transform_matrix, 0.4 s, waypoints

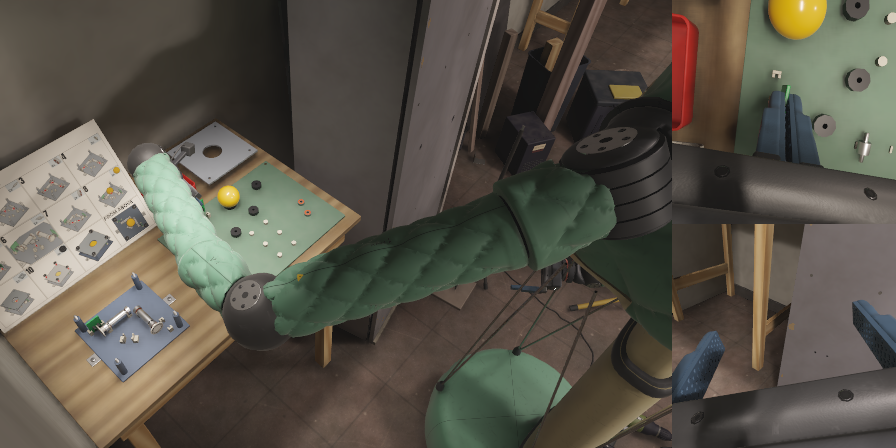R 243 -120 693, 80 58 -14, 59 -73 34, 110. L 841 503 953, 2 -39 -92, -100 -2 -1, 2. Base. Camera -17 894 1983, 44 -45 -78, -70 -72 3
right matrix: -0.095 0.593 0.799 0.243 0.359 -0.728 0.583 -0.120 0.928 0.343 -0.144 0.693; gripper: 0.110
left matrix: 0.016 -1.000 0.017 0.841 -0.920 -0.022 -0.391 0.503 0.391 -0.009 -0.920 0.953; gripper: 0.002
base: 0.000 0.000 0.000

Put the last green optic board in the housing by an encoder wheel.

right matrix: -0.095 0.593 0.799 0.243 0.360 -0.728 0.583 -0.120 0.928 0.343 -0.145 0.693
left matrix: -0.401 -0.908 -0.123 0.785 -0.857 0.419 -0.299 0.573 0.323 -0.015 -0.946 0.960; gripper: 0.000
